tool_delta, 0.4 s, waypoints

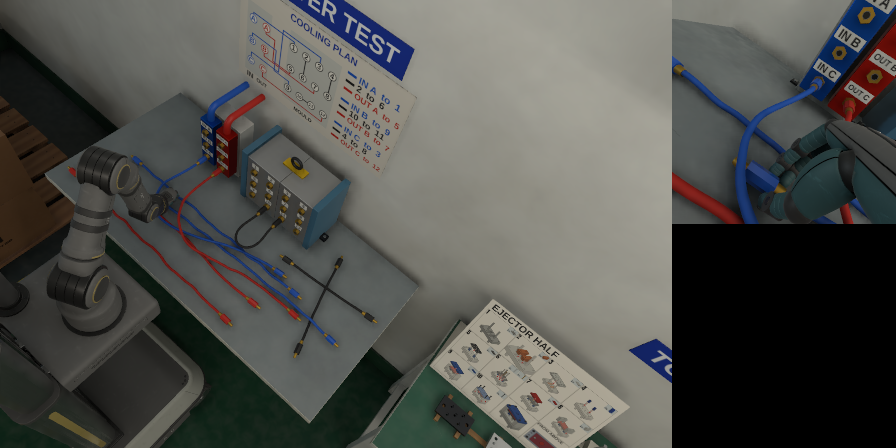R -281 1377 855, -18 96 21, 59 -7 80, 16, tips 12 23 105, 17 51 106, 3 51 106. Base. Camera 1392, 17 84 51, 98 -19 0

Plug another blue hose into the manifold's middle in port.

R500499501500500500495t500503499i500498499m500494499 B500500500
